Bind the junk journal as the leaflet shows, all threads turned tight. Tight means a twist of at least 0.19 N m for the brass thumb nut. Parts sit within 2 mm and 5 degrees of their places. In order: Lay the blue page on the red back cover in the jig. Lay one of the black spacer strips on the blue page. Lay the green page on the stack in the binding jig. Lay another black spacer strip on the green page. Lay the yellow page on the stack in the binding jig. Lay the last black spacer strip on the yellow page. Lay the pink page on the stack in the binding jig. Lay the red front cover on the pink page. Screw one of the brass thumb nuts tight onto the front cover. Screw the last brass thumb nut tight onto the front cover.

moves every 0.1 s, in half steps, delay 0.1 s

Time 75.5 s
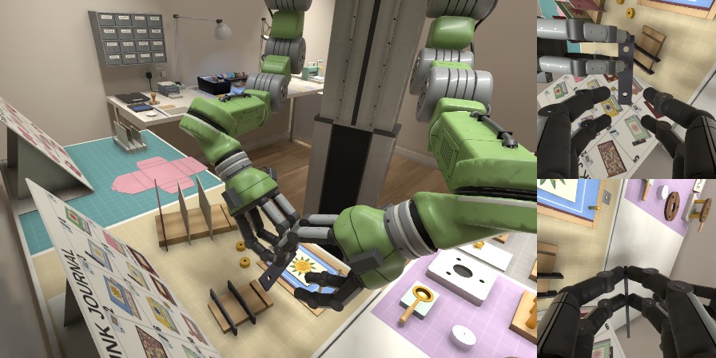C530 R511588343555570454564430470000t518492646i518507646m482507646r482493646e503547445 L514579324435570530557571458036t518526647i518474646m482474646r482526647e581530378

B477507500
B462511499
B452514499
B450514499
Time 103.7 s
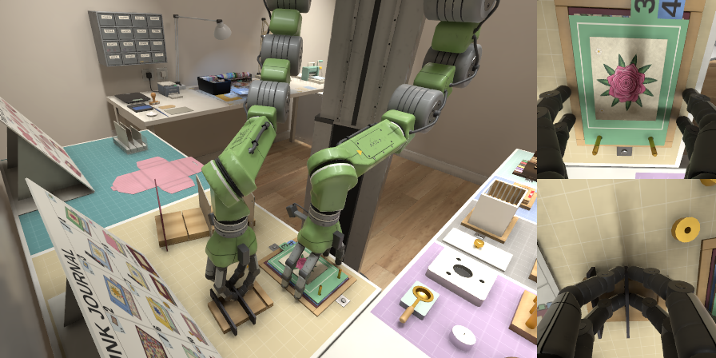C530 R488624354502600497583500556000t518492646i518508646m482508646r482493647e504549430 L532626367500600501574499567126t518572647i518428646m482428647r482572646e588546417

R501484502 L501480502
R501474502i500481491 L501468502
R501466502 L501460502
R501466502 L501458502
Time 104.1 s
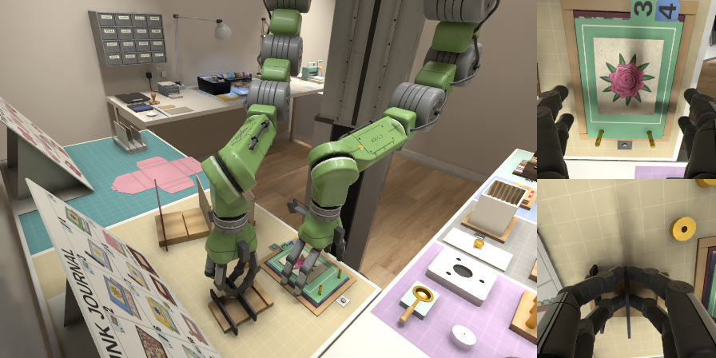C530 R488621354502600497583500556000t518493646i518507646m482508646r482493647e505549431 L532621367499600501574500567126t518573647i518427646m482427647r482573646e588544418

R501478502 L501470502
R500488500
hold
hold
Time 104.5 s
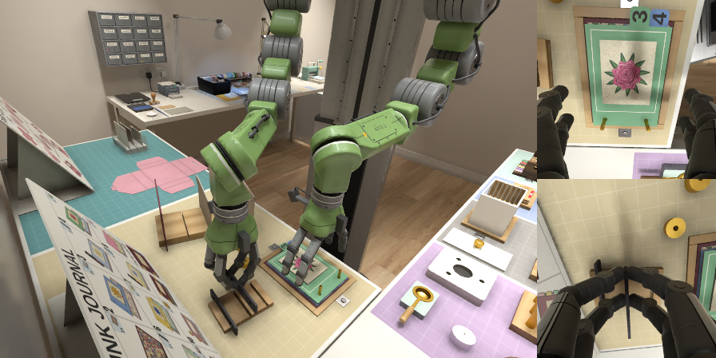C530 R488617354502600497583500556000t518492646i518507646m482508646r482493647e505548431 L532616367499600501574500567126t518573647i518427646m482427647r482573646e589542418

hold
hold
L499482492500508506500t500495499i500506500m500505500r500494500
L494462481499518513500t500490499i500512500m500511500r500488500
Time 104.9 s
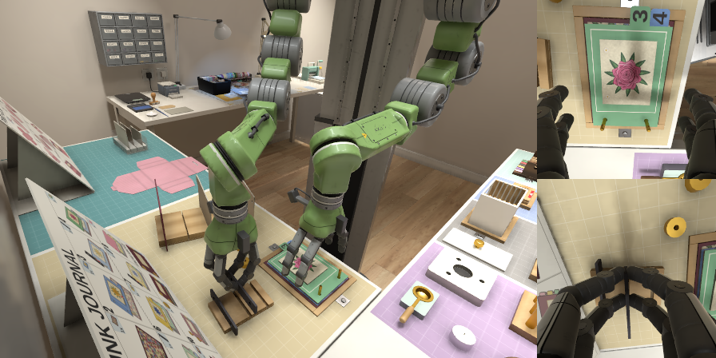C530 R488617354502600497583500556000t518492646i518507646m482508646r482493647e505548431 L532616367499600501574500567126t518572647i518427647m482428647r482573646e589542418

R503496503499502498500 L488438466499534524500t500489500i500512500m500511500r500488500
R506492504500506494500 L482418451498546533500t500491500i500511500m500511500r500488500e505496485
R517478506498516486500 L480404439494554539500t500493500i500511500m500511500r500488500e498500473
R526466507497526477500 L482400434493560542500t500495500i500511500m500511500r500488500e492498460
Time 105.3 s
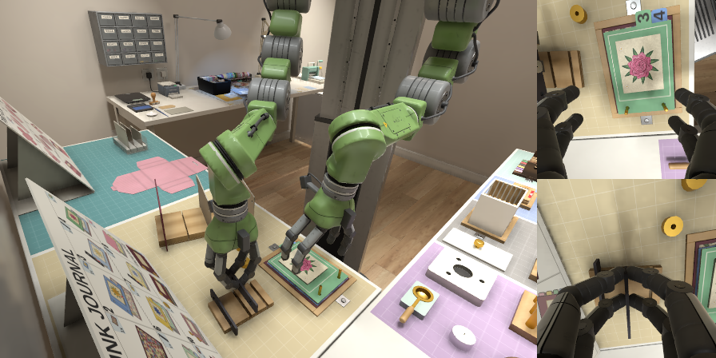C530 R489616354505600497585498553000t518492646i518507646m482508646r482493647e504548432 L528601358480598503588517544101t518559647i518442647m482442647r482557647e590541415

R538454508497538471500 L486406434490562545500t500494500i500511500m500511500r500488500
R546450512496546465500 L492414438488562546500t500493500i500511500m500511500r500488500
R549448515495548461500 L500424448488564546500t500492500i500512500m500511500r500488500
R551446514497548460500 L509432458486564546500t500491500i500512500m500511500r500488500
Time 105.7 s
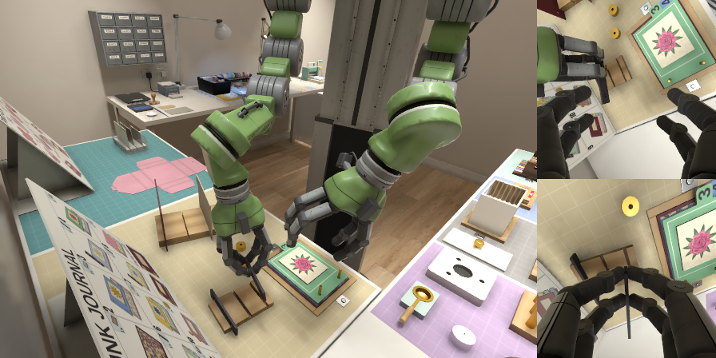C530 R498606355525596489594479527000t518492646i518507646m482508646r482493647e504547438 L525582344452587512587548500079t518551647i518456647m482456647r482542647e589538403

R551446514498548462500 L512448476485558543500t500491500i500512500m500512500r500488500
R551448514497548460500 L510466492486550536500t500491500i500512500m500512500r500489500
R551450514497548460500 L500490504490534523500t500491500i500505500m500506500r500495500
R549450515497548460500 L491506510494520513500t500488500i500506500m500506500r500496500
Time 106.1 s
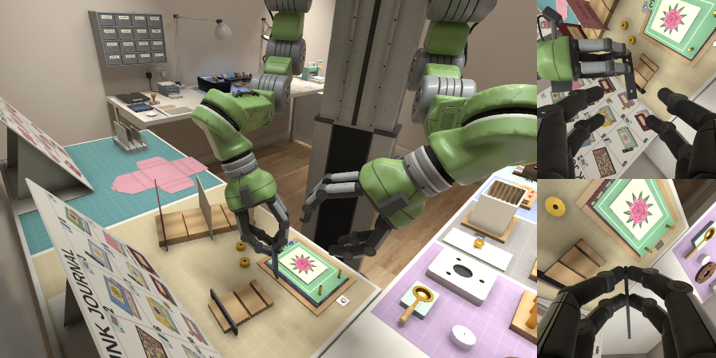C530 R510594357544586474588453495000t518492646i518507646m482508646r482493647e506548449 L526572340437572528562569463053t518540647i518470647m482469647r482528647e590537395

R546452514498544462500 L487512512498510505500t500488500
R539460512497538467500 L489508509t500498500i500507499m500507499r500494499
R527472508497526476500 Lt500498500i500501500m500502500r500499500
R516484507498514486500 Lt500497500r500501500
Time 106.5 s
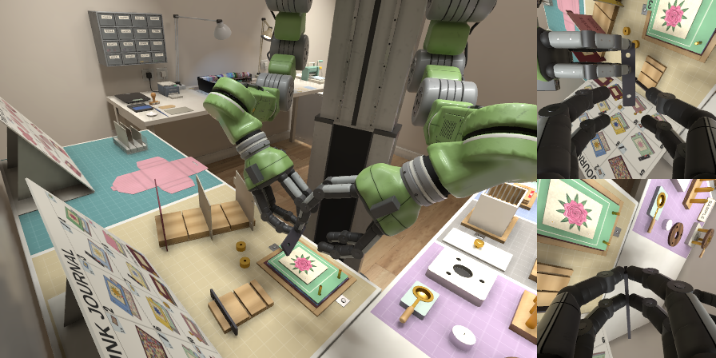C530 R519585359553573457568433471000t518492646i518507646m482508646r482493647e509550460 L524574341436570531557570458038t518530647i518476647m482475647r482524646e589538395

R508492503 L501500502
Lm500499500
hold
hold
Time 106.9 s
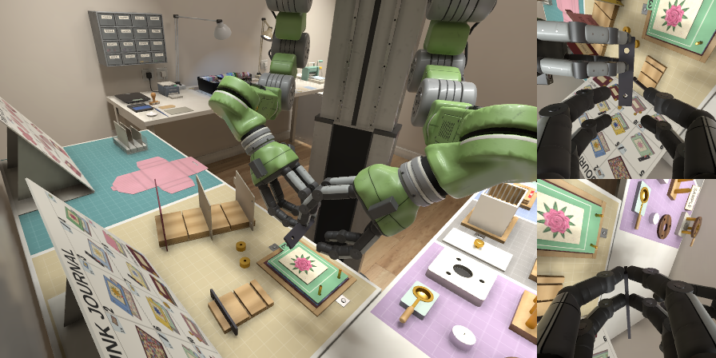C530 R521583359555570455564430469000t518492646i518507646m482508646r482493647e510550461 L524574341436571531557570458035t518526647i518474647m482474647r482526647e589538395

hold
B495495494
B487485484
B476475473
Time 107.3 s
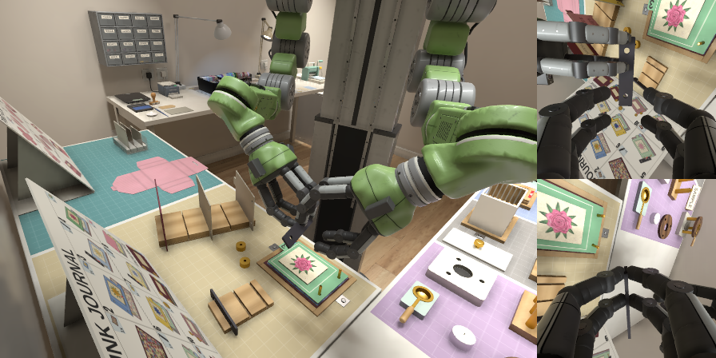C530 R518584362554571454564431467000t518492646i518507646m482508646r482493647e509550465 L521575344436570532556571457035t518526647i518474647m482474647r482526647e586538398

R494494516497500499500 B468467463
B461461456
R499496512 L497494513498500501500 B457457452
B456456451
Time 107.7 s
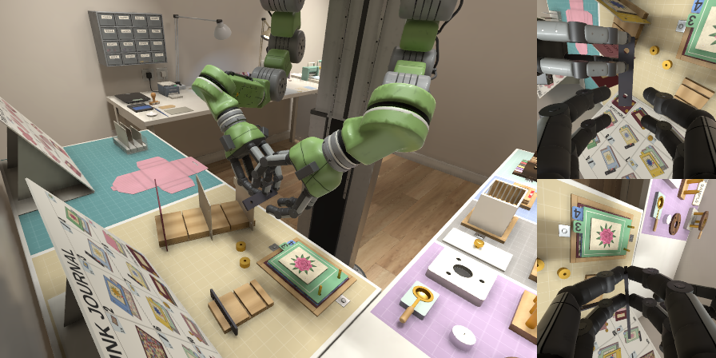C530 R499583394548570447559430461000t518492646i518507646m482508646r482493647e503550495 L499574375441571539551570450035t518526647i518474647m482474647r482526647e572538419

B458458452
B463463457
B469469464
B477476473
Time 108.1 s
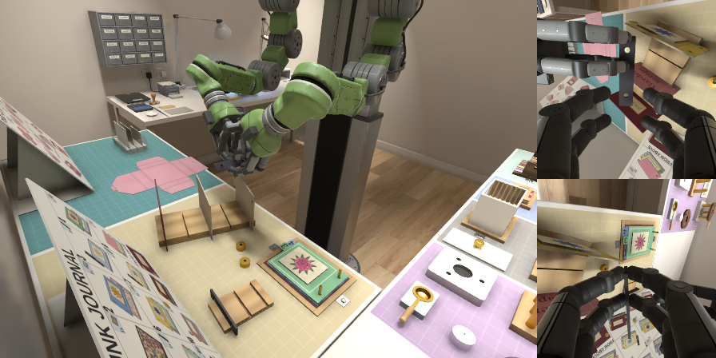C530 R484583426541570441553430453000t518492646i518507646m482508646r482493647e501550526 L482574408447570547543570444035t518526647i518474647m482474647r482526647e560538441

B487486484
hold
hold
hold
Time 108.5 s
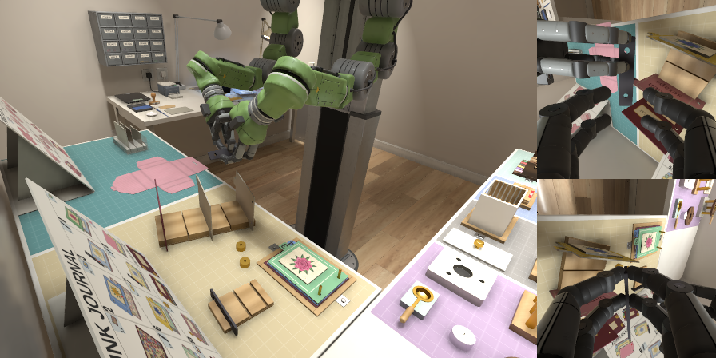C530 R482583433539570440552430452000t518492646i518507646m482508646r482493647e502550532 L479574415448570548542570442035t518526647i518474647m482474647r482526647e558538446

Ri500482491
hold
hold
hold
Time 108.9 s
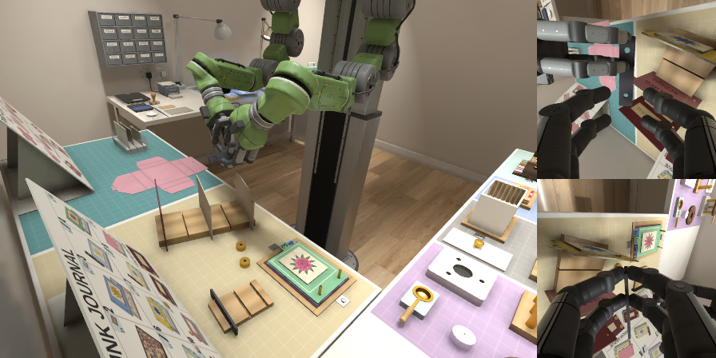C530 R482583432539570440552430452000t518492646i518507646m482508646r482493647e502550532 L479574414448570548542571443035t518526647i518474647m482474647r482526647e558538446

hold
hold
hold
L498504504
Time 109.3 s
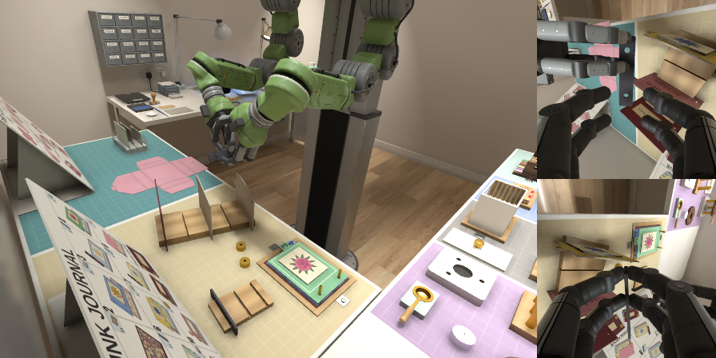C530 R482583432539570440552430452000t518492646i518507646m482508646r482493647e502550532 L479574414448570548542571443035t518526647i518474647m482474647r482526647e558538446

L495508512498498501500
L490516519
L484522521497498503500
L481524521
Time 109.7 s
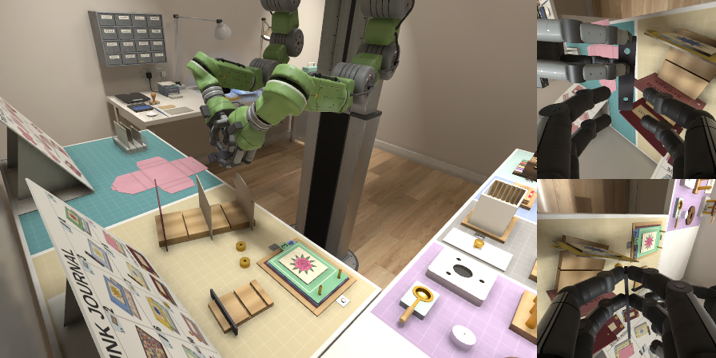C530 R482583432539570440552430452000t518492646i518507646m482508646r482493647e502550532 L477578417447570547542570442035t518526647i518474647m482474647r482526647e558540448

L482522520500498503500
L486520514
L490514510
L495506507
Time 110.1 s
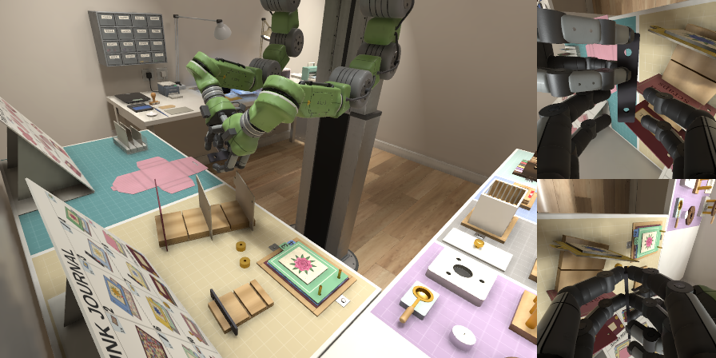C530 R482583432539570440552430452000t518492646i518507646m482508646r482493647e502550532 L473582420445570547541571443035t518526647i518474647m482474647r482526647e558543449

hold
hold
Lt500496500i500503500m500504500r500497500
Lt500494500i500505500m500506500r500495500
Lt500494500i500506500
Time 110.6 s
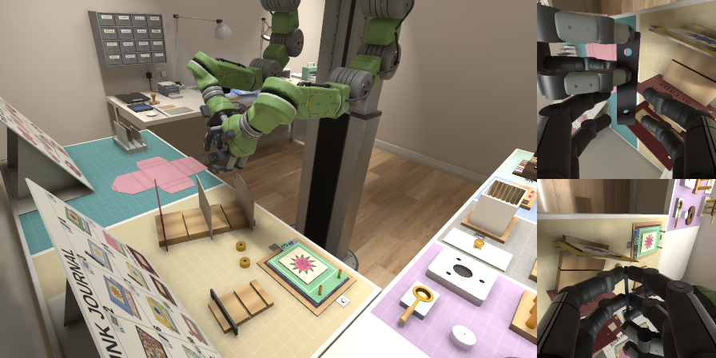C530 R482583432539570440552430452000t518492646i518507646m482508646r482493647e502550532 L473582420445570547541571443032t518524647i518476647m482476647r482525647e558543450

Lt500494500i500506500m500506500r500495500
Lt500494500i500506500m500506500r500495500
Lt500494500i500506500m500506500r500495500
Lt500500499i500501499m500501499r500495500
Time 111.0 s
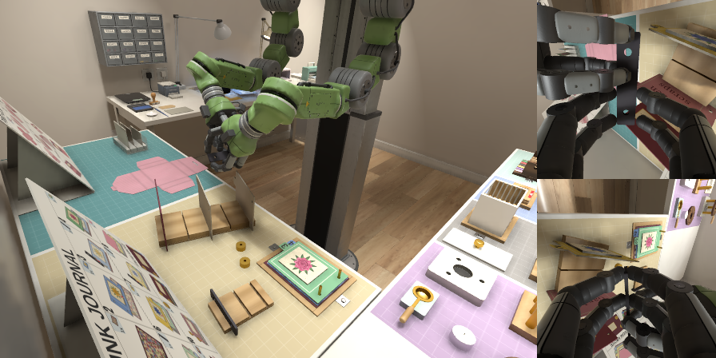C530 R482583432539570440552430452000t518493646i518507646m482508646r482493647e502550532 L473582420445570547541571443019t518517647i518482647m482482647r482519647e558543450

L501500504t500497499i500502499m500503499r500499500
Lt500493497i500508497m500508497r500495498
Lt500490497i500513496m500513496r500490496
L501498502t500490497i500513496m500514496r500489496
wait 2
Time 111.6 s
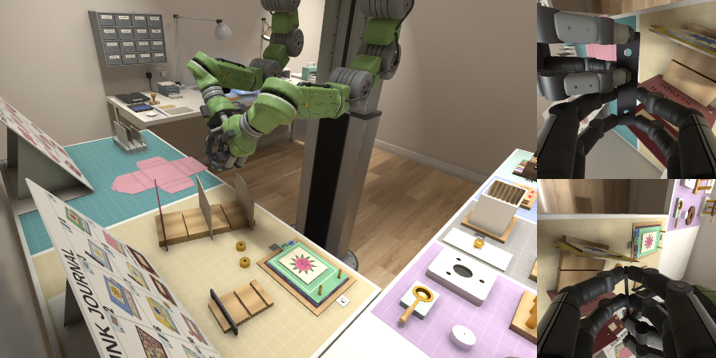C530 R482583432539570440552430452000t518493646i518507646m482508646r482493647e502550532 L473583420445570547541571443017t518516647i518483647m482484647r482517646e558543450

Lm500512495
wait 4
Rt500506497i500491496m500490495r500511495
Rt500499500i500499500m500499500r500501500
Ri500501500m500501500r500499500
Rt500499500i500502500m500501500r500499500
Rt500499500i500502500m500502500r500498500
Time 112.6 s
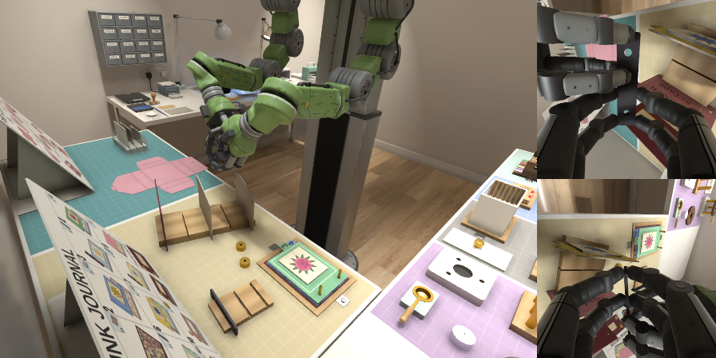C530 R482583432539570440552430452003t518490646i518509647m482510646r482491647e502550532 L473583420445570547541571443017t518517647i518483647m482484647r482517646e558543450

Rt500498500i500502500m500502500r500498500
Rt500493500i500507500m500507500r500491499
Rm500506500r500492499
hold
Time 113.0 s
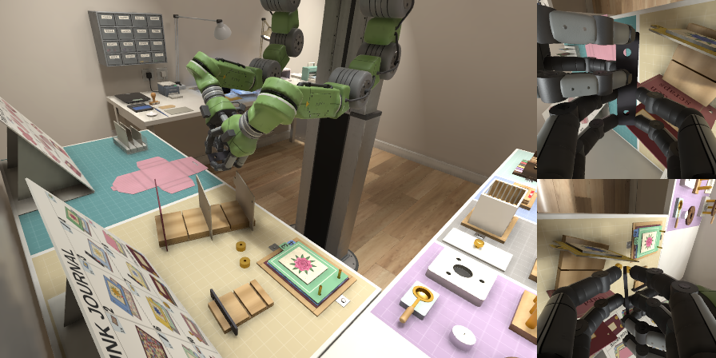C530 R482583432539570440552430452014t518484646i518514646m482515646r482485646e502550532 L473583420445570547541571443017t518516647i518483647m482484647r482517646e558543450

Rr500498500
hold
Ri500501500
R501498504
R499496506
R495490509 L501500502
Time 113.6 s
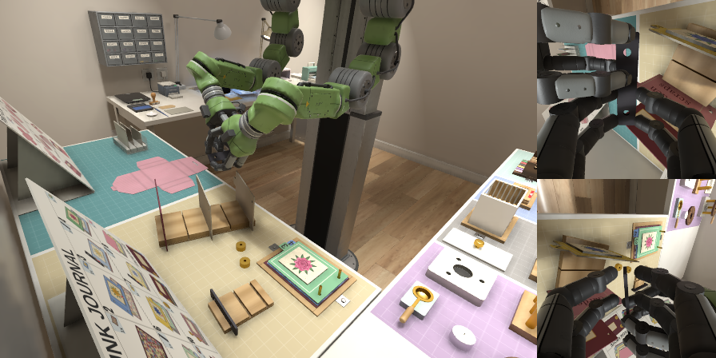C530 R482583432539570440552430452018t518483646i518517647m482517646r482483646e502550532 L473583420445570547541571443017t518516647i518483647m482484647r482517646e558543450

R491480518 L503502500
R488474523503496503500 L508506494499500498500
R486472524504488507500 L516512484497500497500
R490480519508474516500 L530518467494500492500
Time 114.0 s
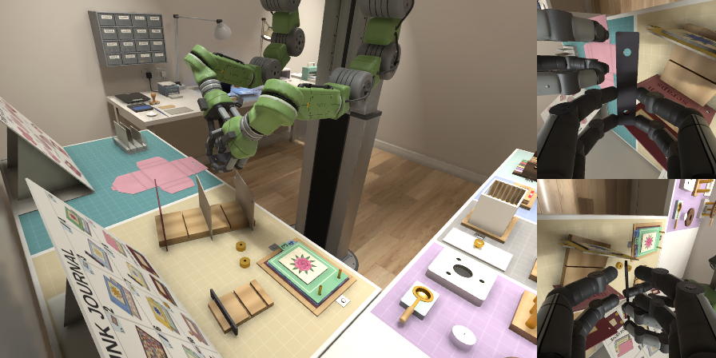C530 R479578437539572443556432453018t518483646i518517647m482517646r482483646e501548533 L475584418446571546542570442017t518516647i518483647m482484647r482517646e558543449

R499496506513458528500 L546522449490500488500
R511510494515446537500 L561526432485498481500
R517516489516440541500 L573528419481498477500
R520520486516436544500 L581528415480498475500
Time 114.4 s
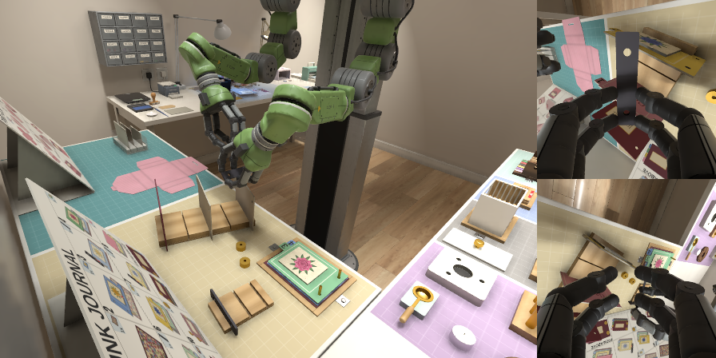C530 R480580437536586465585454473018t518483646i518517647m482517646r482483646e497544523 L487590404455581538550558436017t518516647i518483647m482484647r482517646e558542444

R521522488515436547500 L582532417480500475500
R522522489517436546500 L582532417478500474500
R522522489517438543500 L580534418478498474500
R519522492516444538500 L580536418478498474500
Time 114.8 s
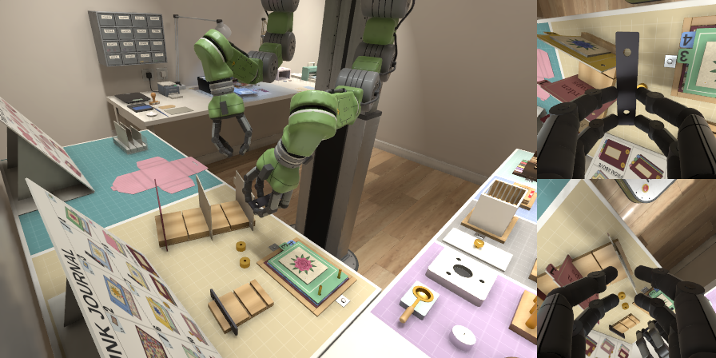C530 R484586434516598490598486515018t518483646i518517647m482517646r482483646e500542512 L505598385471592525560538429017t518516647i518483647m482484647r482517646e559542438

R516522494514456533500 L579536417477498475500
R510520497511472522500 L579536417477498475500
R506516501506486511500 L579536419478498474500
R501510504 L573536425478498477500
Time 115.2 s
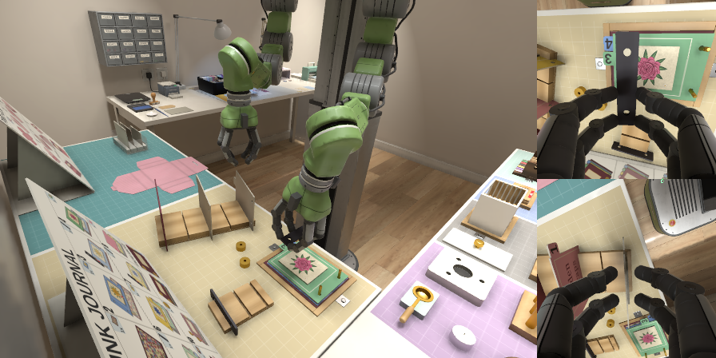C530 R486590433500600500593500537018t518483646i518517647m482517646r482483646e503543507 L522607366488599511565516426017t518516647i518483647m482484647r482517646e560543431

L563538432481500480500
L547538451484500484500
L528534471488500489500
L514528489
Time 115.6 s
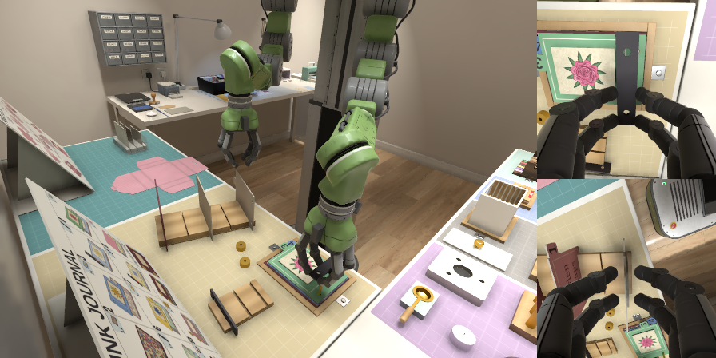C530 R486591433500600500593500537018t518483646i518517647m482517646r482483646e503544507 L533615355499600501567501425017t518516647i518483647m482484647r482517646e561545426

L503516497
hold
L500500503
hold
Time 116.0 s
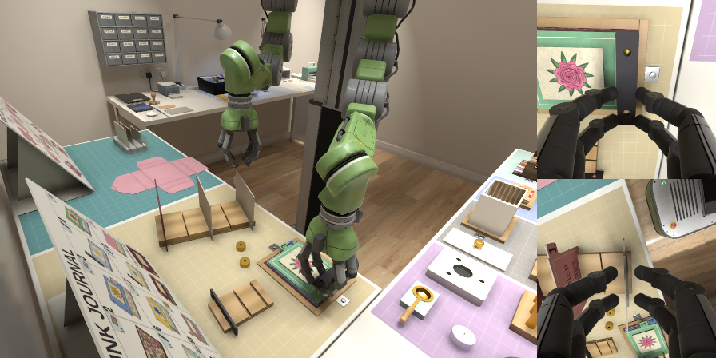C530 R486591434500600500593500537018t518483646i518517647m482517646r482483646e503544508 L534617354500600500566500425017t518516647i518483647m482484647r482517646e561545426

Lt500490496m500511497r500489496
R501498502
hold
hold
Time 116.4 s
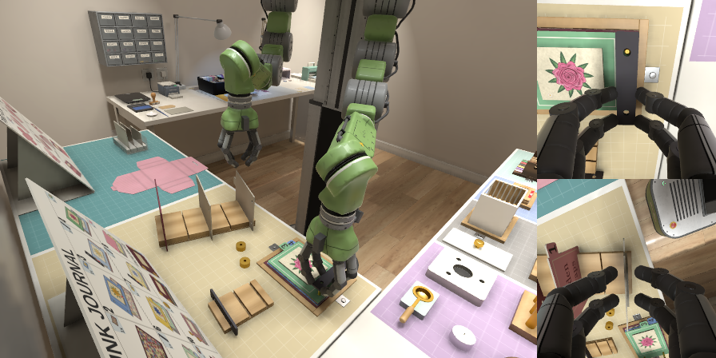C530 R486591433500600500593500537018t518483646i518517647m482517646r482483646e503543507 L534617354500600500567500425017t518516647i518483647m482483647r482517646e561545426

R501498504 L499496506
hold
hold
R500498503
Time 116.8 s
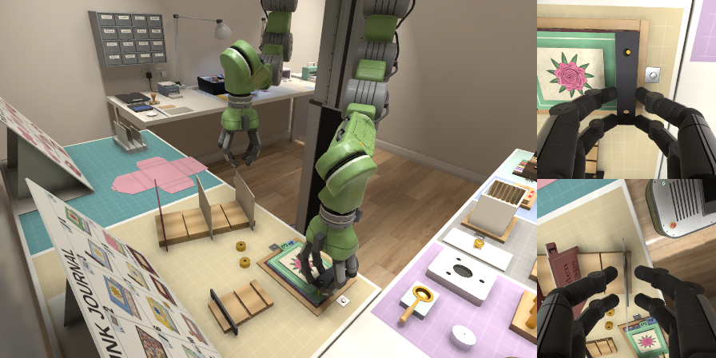C530 R486591434500600500593500537018t518483646i518517647m482517646r482483646e503543508 L534617354500600500567500425017t518516647i518483647m482483647r482517646e561545426

hold
R500500503500498500500
R498504504
R498510504 L500498503
R498518501 L500500503
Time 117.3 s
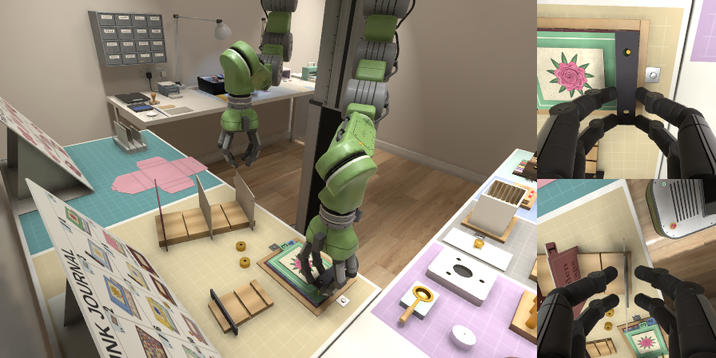C530 R486592434500600500593500538018t518483646i518517647m482517646r482483646e503544508 L534617354500600500567500425017t518516647i518483647m482483647r482517646e561545426

R498526501 L501502502500502500500
R498530501 L501504502
R497530503498500501500 L501504502
R500528503 L500506503
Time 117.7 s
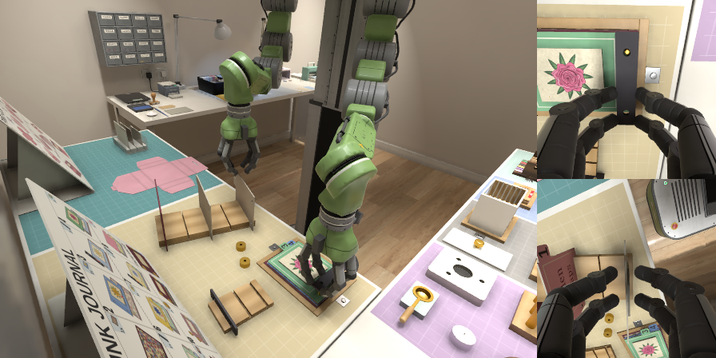C530 R485598433500600500593500538018t518483646i518517647m482517646r482483646e503547508 L534619354500600500566500425017t518516647i518483647m482483647r482517646e561546426

R501528504 L500508503m500512495
R500520503 L500510503
R500512503 L500512503
L500508503
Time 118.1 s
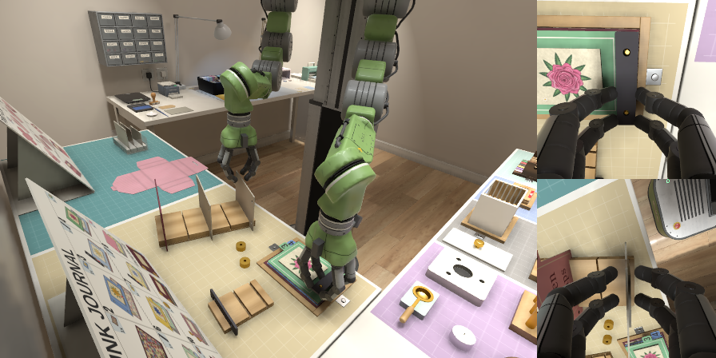C530 R485603433500600500593500538018t518483646i518517647m482517646r482483646e503548508 L534621354500600500566500425017t518516647i518483647m482484647r482517646e561546426

L500504503
hold
hold
hold
Rt500504500i500495500m500495500r500504500 L500502503
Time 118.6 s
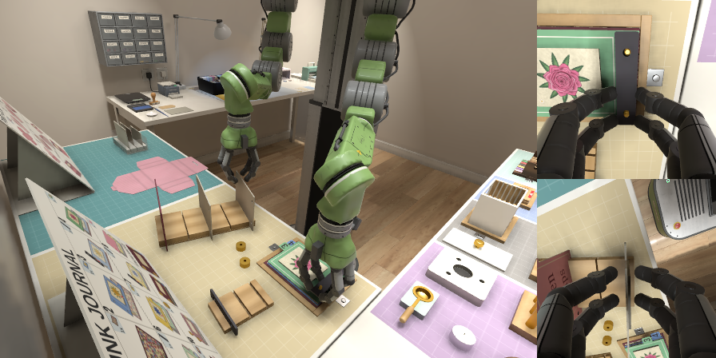C530 R485603433500600500593500538018t518483646i518517647m482517646r482483646e503549509 L534622354500600500566500425017t518516647i518483647m482484647r482517646e560546425

L500504503t500493498i500510497m500509497r500492497
Rt500504500i500495500m500495500r500505500 L501504504t500498499i500503499m500503499r500497499
Rt500504500i500495500m500495500r500505500 L501504504t500501500i500499500m500499500r500501500
Rt500504500i500495500m500495500r500505500 L500504503498500501500t500501500i500499500m500499500r500501500
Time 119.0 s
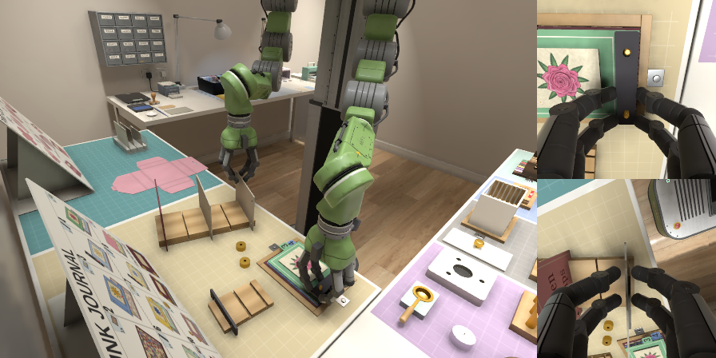C530 R485603433500600500593500538009t518488646i518512647m482512647r482487646e503549508 L534623354500600500566500425019t519517647i518482647m482483647r482517646e560546425

Rt500504500i500495500m500495500r500505500 Lt500501500i500498500m500498500r500502500
Rt500504501i500495500m500495500r500505500 L501496502t500502500i500498500m500498500r500502500
Rt500504501i500496500m500496500r500505500 Lt500506500i500495500m500495500r500505500
Rt500502499i500495498m500495498r500505498 Lt500507499i500494499m500494499r500506500
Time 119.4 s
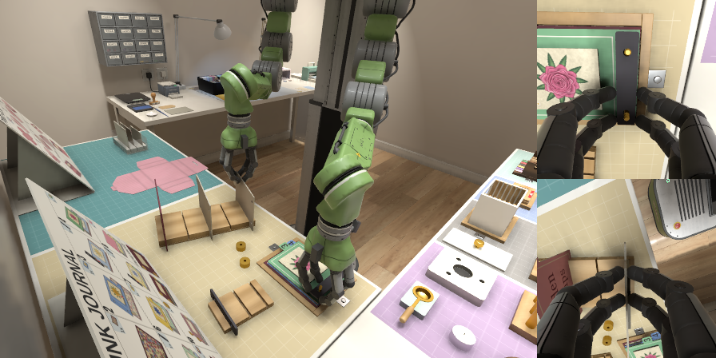C530 R485603433500600500593500538000t518492647i518508647m482508647r482492647e503548508 L534623354500600500566500425023t519519647i518480647m482480647r482520647e561546426

Rt500507495i500487493m500487493r500512493 L500494503
Rt500511493i500480489m500480489r500518490 L500490503i500498500
R500496503t500512493r500519489 L500482503t500502500i500498500m500497500r500502500
R500488503t500512494r500519490 L498466507t500507500i500493500m500492500r500507500
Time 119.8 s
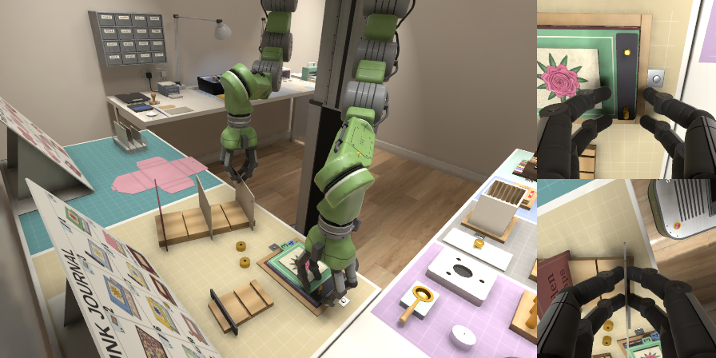C530 R485603433500600500593500538000t518493646i518506646m482506646r482493646e503549509 L534622354500600500566500425035t518525646i518475647m482475646r482525647e561546426

R500478503 L493450514503500503500t500512500i500487500m500488500r500513500
R499466506497502497500 L476438530506500511500t500516500i500484500m500484500r500517500
R498456507496510493500 L461432547510502515500t500517500i500482500m500482500r500518500
R492450509492524484500 L446430563515502521500t500517500i500482500m500482500r500518500
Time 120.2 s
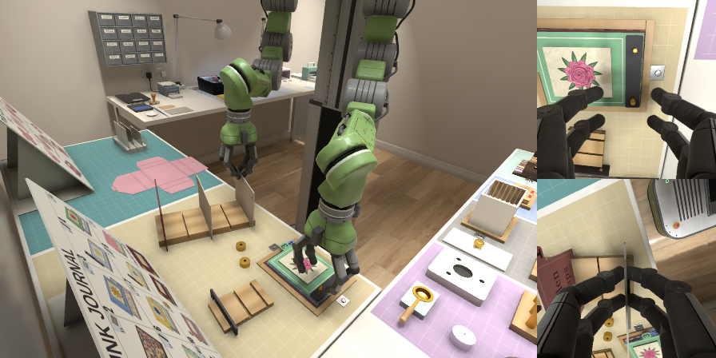C530 R485598434501600499593499536000t518493646i518506646m482506646r482493646e503546509 L530611358495600502566505425063t518540647i518461647m482461647r482539647e561545430

R487448513488536473500 L435432575519502526500t500517500i500482500m500482500r500518500
R483452514484550464500 L431434580520502528500t500518500i500482500m500482500r500518500
R483456514480560457500 L430434581520502528500t500514500i500485499m500485499r500515499
R483458514479562455500 L430434581519502529500
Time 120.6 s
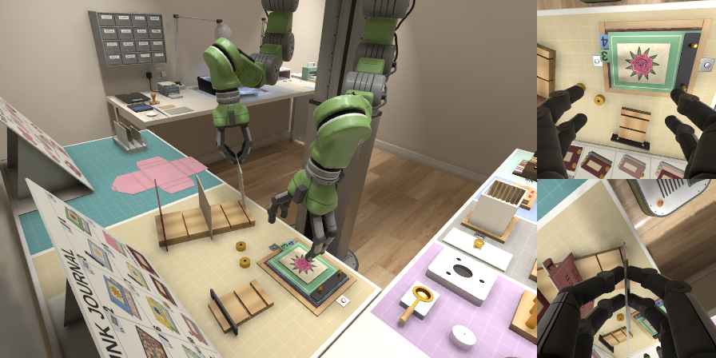C530 R483588435520597486598481508000t518493646i518506646m482506646r482493646e499544516 L516597373477596514562526426109t519563647i518438647m482438647r482562647e562541436

R485460513480562454500e489514550 L430434581520502530500t500503500m500496500e500488526
R487460513479562455500 L430436581520502530500e499494524
R489462515479562455500 L428436580520502530500i500499500r500501500
R491466515479554463500 L430436578520504530500
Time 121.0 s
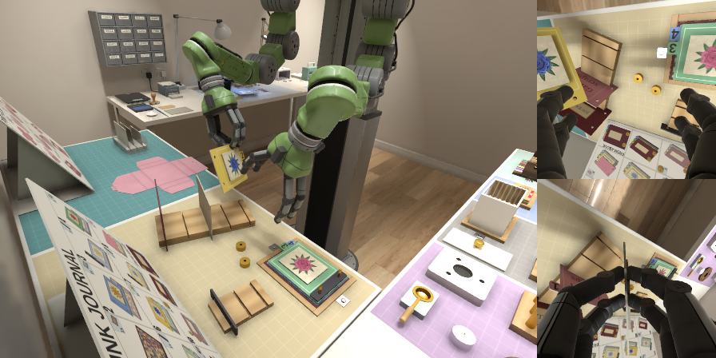C530 R480578437537582457580448470000t518493646i518506646m482506646r482493646e499546528 L500583391458587526553547429121t519569647i518432646m482432647r482568646e562539443

R496474514483542470500 L433436579520504528500
R498482510489526483500 L437442575519506523500
R499492506494514492500 L443454566518506519500
L455478550515506511500
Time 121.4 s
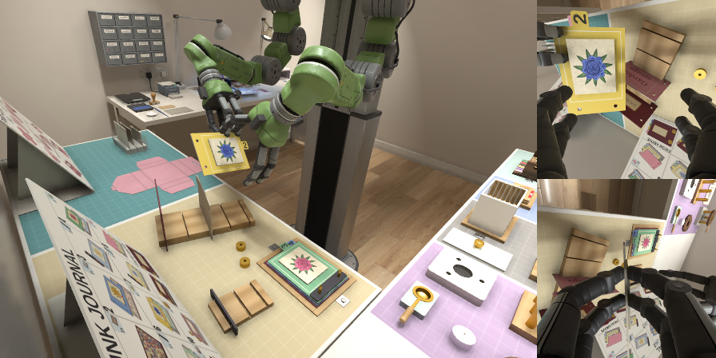C530 R479573439537570439559431457000t518493646i518506646m482506646r482493646e503549535 L486570407444574538541564435121t519569647i518431646m482432647r482569646e561537447

R501500502 L468498534508504506500
L480506519
L490506510
hold
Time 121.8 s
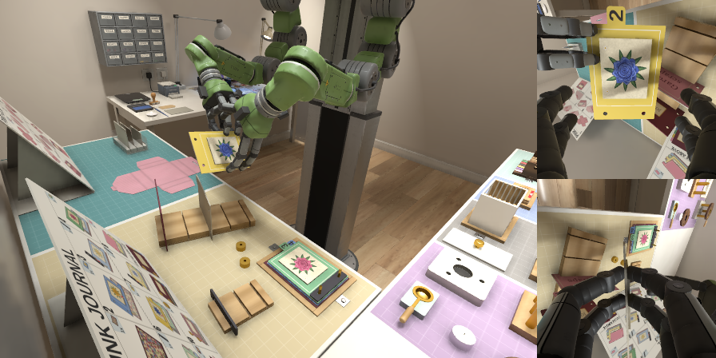C530 R479573438537569438558431457000t518493646i518506646m482506646r482493646e503549536 L479569413443570543537569438121t519569647i518431646m482432647r482569646e560538448

L501500504
hold
hold
hold
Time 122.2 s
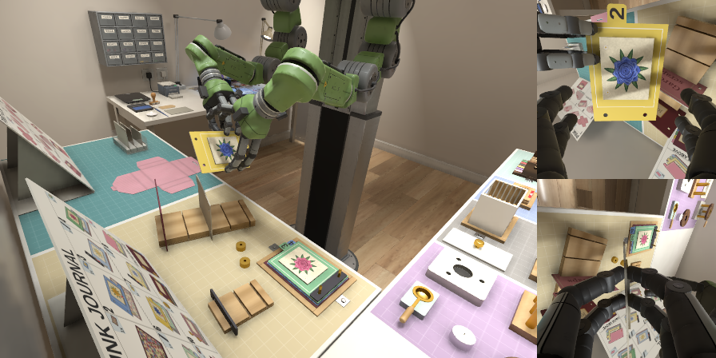C530 R479573438537569438558431457000t518493646i518506646m482506646r482493646e503549536 L479570413442570543537569438121t519569647i518431646m482432647r482569646e560538448

hold
hold
L503500500
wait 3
B502502503
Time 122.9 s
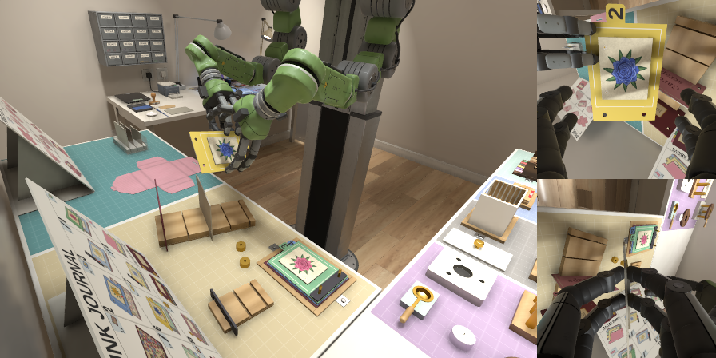C530 R479573438537569438558431457000t518493646i518506646m482506646r482493646e503549536 L479570413442570543537569438121t519569647i518431646m482432647r482569646e560538448

B508509510
B518520521
B527531531
B533539539
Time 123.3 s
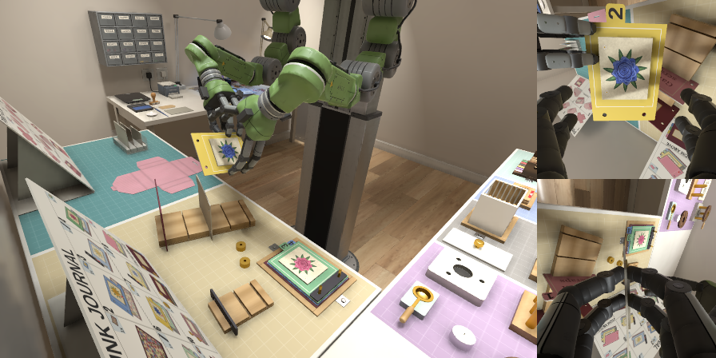C530 R482572430539569439560430460000t518493646i518506646m482506646r482493646e502549522 L484569405441570540540568439121t519569647i518431646m482432647r482569646e564538438

L504506485 B537545545
B539547549
B538546548
B536543545
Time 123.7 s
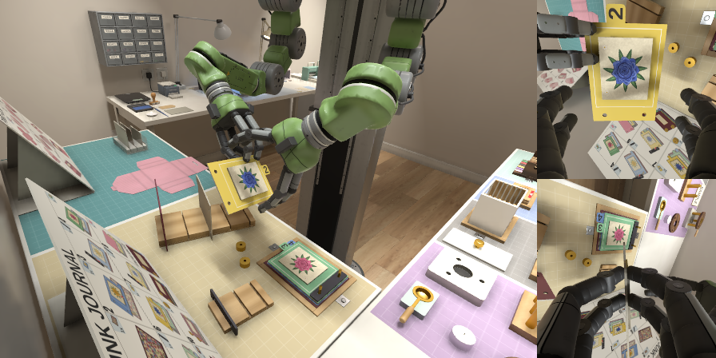C530 R498574392547569446565431468000t518493646i518506646m482506646r482493646e505549489 L503571367436570532548569446121t519569647i518431646m482432647r482569646e578538414

B532538539
L500496509500500500500 B525530531
B517520521
B508509510
